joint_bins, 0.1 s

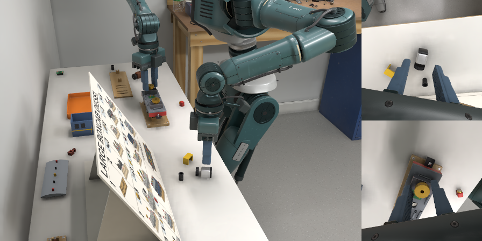R joints 99 -4 -110 98 97 -68 153, 330 93 935, 0 1 -100, -81 -58 0, 31. L joints 77 109 -97 117 -95 71 -10, 251 508 919, 0 0 -100, 32 95 0, 39. Torso joints 435. Base. Camera 506 1295 1485, -20 -85 -49, -97 23 0

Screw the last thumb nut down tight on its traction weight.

126 129 130 128 126 126 95 86 128 128 128 128 128 128 128 89 128 128 128 128
